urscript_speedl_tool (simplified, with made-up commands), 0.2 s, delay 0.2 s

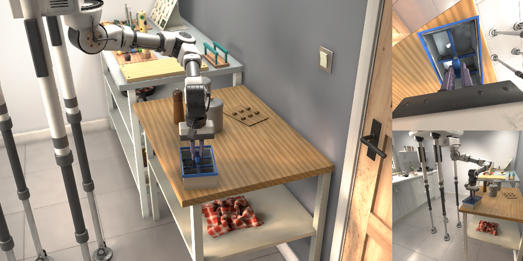R -25 786 1259, -1 100 0, -100 -1 -8, 14. Base. Camera 864, -2 48 88, 100 4 0

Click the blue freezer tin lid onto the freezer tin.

speedl(in_tool([0.001, -0.001, 0.039, 0.01, 0.01, 0.00]), a=5)
rq_move(255)
set_base([0.000, 0.000, 0.00])
